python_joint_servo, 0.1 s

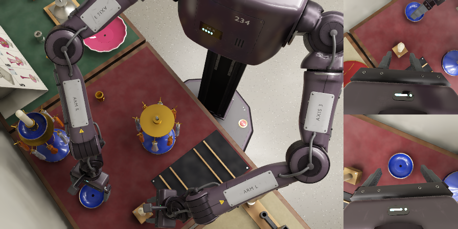R joints 74 28 -122 64 -32 -11 -50, 605 -218 74, 35 0 -94, 1 -100 0, 110. L joints 61 21 -90 64 -42 -4 -123, 578 1 127, 20 -46 -87, -91 -40 0, 50. Torso joints 917. Base. Camera 656 92 1387, -30 -13 -95, -44 90 2
right.servo_j([1.293, 0.481, -2.136, 1.122, -0.564, -0.193, -0.870])
right.gripper.move(0.110)
left.servo_j([1.072, 0.364, -1.569, 1.109, -0.724, -0.064, -2.140])
left.gripper.move(0.050)
torso.move(0.917)
base.move(0.000, 0.000, 0.000)

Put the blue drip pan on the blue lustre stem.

right.servo_j([1.238, 0.433, -2.138, 1.022, -0.531, -0.165, -0.888])
